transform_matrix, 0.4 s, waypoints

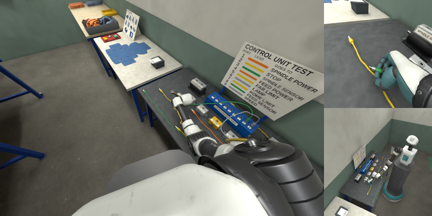R 574 -307 -3, 21 35 -91, 79 -61 -5, 2, tips 18 33 106, 18 57 108, 7 43 69, -10 40 61, -21 39 55. Base. Head -18 55. Camera 59 -26 730, 54 -18 -82, -32 -95 0
matrix: 0.574 0.791 0.212 0.574 0.710 -0.609 0.353 -0.307 0.408 -0.052 -0.911 -0.003; gripper: 0.002; thumb: 0.018 0.033 0.106; index: 0.018 0.057 0.108; middle: 0.007 0.043 0.069; ring: -0.010 0.040 0.061; little: -0.021 0.039 0.055
base: 0.000 0.000 0.000
head: -0.323 0.959

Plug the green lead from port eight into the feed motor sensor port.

matrix: 0.576 0.790 0.210 0.574 0.710 -0.610 0.352 -0.306 0.406 -0.053 -0.912 -0.003; gripper: 0.000; thumb: 0.020 0.056 0.092; index: 0.023 0.034 0.091; middle: 0.007 0.043 0.065; ring: -0.010 0.041 0.057; little: -0.021 0.040 0.052
head: -0.324 0.959
